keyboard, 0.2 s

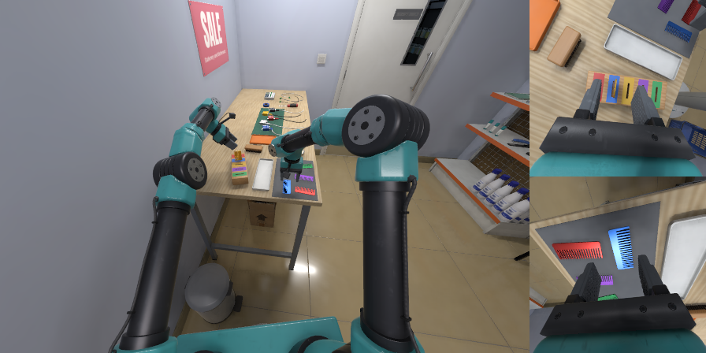R 117 552 613, 0 100 0, -99 0 13, 60. L -159 471 780, 65 75 11, 14 2 -99, 48. Camera 626, 0 67 74, 100 0 0

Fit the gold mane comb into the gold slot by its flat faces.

L> f1 w1 k1 q1 l1
